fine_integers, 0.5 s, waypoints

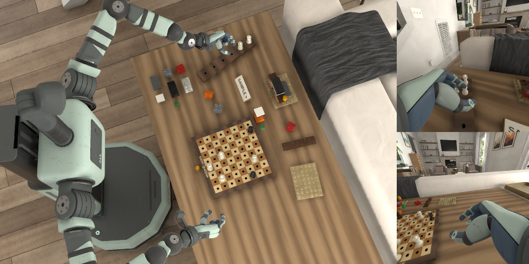R 509 -241 159, 26 72 -65, 94 -34 1, 18, tips 13 18 104, 13 61 105, 5 36 62, -8 33 55. L 607 418 97, 59 -34 -73, -51 -86 -1, 18, tips 12 -18 104, 13 -61 106, 5 -37 62, -9 -33 55. Base. Camera 595 -526 1868, -7 32 -94, 99 -5 -9
50912,-24109,15898,-20323,-14285,-9484,1761,1288,1836,10439,1306,6084,10493,541,3630,6209,-826,3340,5507,60668,41830,9711,26603,-7322,10501,1811,1233,-1808,10438,1295,-6092,10567,534,-3665,6233,-880,-3345,5485,0,0,0

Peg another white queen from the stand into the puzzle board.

50918,-24118,15887,-20328,-14285,-9478,1790,1301,1821,10441,1307,6081,10491,540,3633,6171,-829,3366,5444,61585,47330,8087,26686,-7129,10543,1805,1246,-1793,10439,1291,-6127,10564,532,-3673,6251,-882,-3345,5496,-26,17,0
